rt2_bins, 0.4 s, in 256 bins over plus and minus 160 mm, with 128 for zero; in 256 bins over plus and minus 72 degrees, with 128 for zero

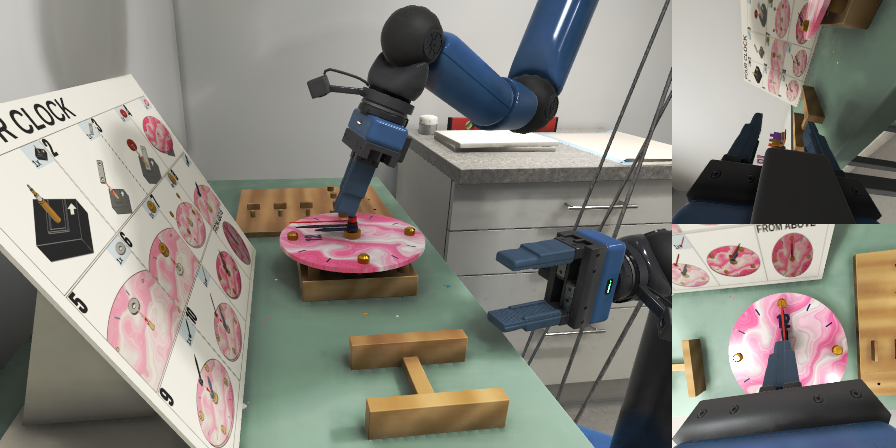R 523 81 954, 34 5 -94, 17 -99 1, 0. L 368 263 921, 96 28 0, 0 0 -100, 60. Base. Camera 574 682 1157, -6 -93 -36, -100 6 1

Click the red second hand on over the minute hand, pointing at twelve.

0 128 128 123 128 128 128 255 128 128 128 128 128 128 93 128 128 128
